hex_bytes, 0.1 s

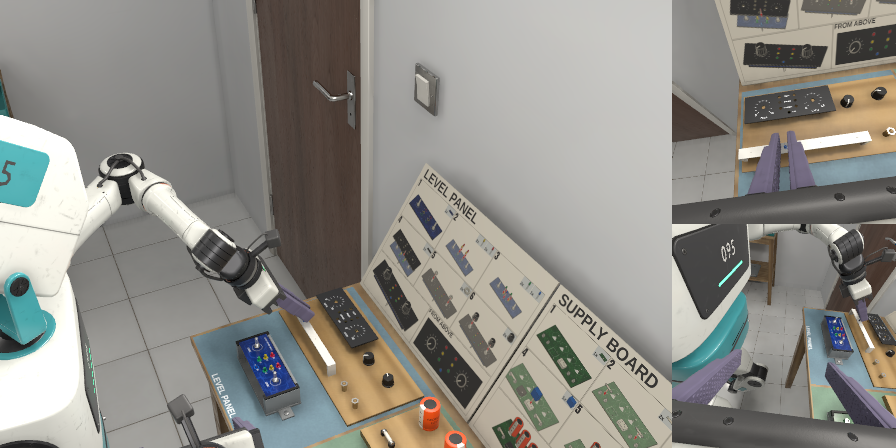R -226 876 704, -30 61 73, 93 0 38, 128. L -84 998 1113, 56 79 26, 42 0 -91, 11. Camera 1056, -1 58 82, 100 2 0

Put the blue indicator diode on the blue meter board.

8008008018008008000007F68028077FF7F6804E99
